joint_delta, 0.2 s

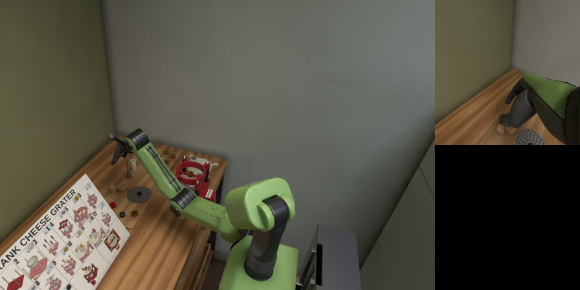R joints 63 25 77 -97 61, 696 -409 1059, 47 20 -86, 36 -93 -2, 15, tips 15 25 125, 15 67 126, 7 44 74, -10 40 66. Torso joints 592. Base. Camera 69 470 1849, 19 -81 -56, -96 -28 9

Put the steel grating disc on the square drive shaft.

R493530453559531498t500502499i500500500m500500500r500500500 B500500500
